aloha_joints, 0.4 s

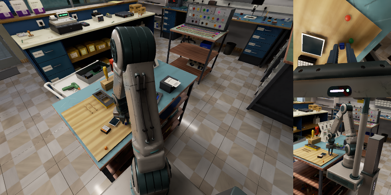R joints 33 25 14 134 -15 23 43, 396 -123 39, 1 0 -100, -75 -66 0, 19. Torso joints 550. Base. Camera -18 93 704, 51 -49 -70, -69 -72 0
[0.569, 0.428, 0.247, 2.335, -0.270, 0.397, 0.751, 0.17, 0.550, 0.000, 0.000, 0.000]

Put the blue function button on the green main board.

[0.568, 0.429, 0.247, 2.335, -0.271, 0.396, 0.751, 0.07, 0.550, 0.000, 0.000, 0.000]
